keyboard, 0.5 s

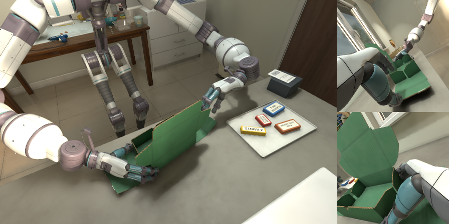R -126 619 393, 72 47 52, 61 -6 -79, 119, tips 20 -23 147, 31 137 148, 7 136 152. L 154 553 589, -44 82 -38, 63 58 53, 75, tips 21 -10 153, 29 -105 155, 6 -106 155. Base. Camera 1420, -3 69 72, 100 5 0

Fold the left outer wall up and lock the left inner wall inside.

R> thumb 1 -1 0 L> a25 f35 s13 q1
